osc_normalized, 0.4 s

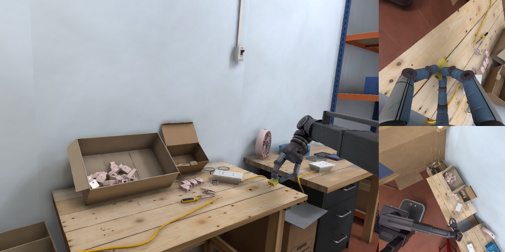R 253 -700 67, 49 40 -77, 85 -43 32, 10, tips 0 -16 146, 5 3 144, -13 10 146. Camera 438 244 392, 17 -97 -16, -98 -18 5

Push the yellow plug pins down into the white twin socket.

[0.001, 0.001, 0.250, 0.000, 0.000, 0.000, 1.00, 0.000, 0.000, 0.000, 0.000, 0.000, 0.000, 0.000, -0.006, 0.000]
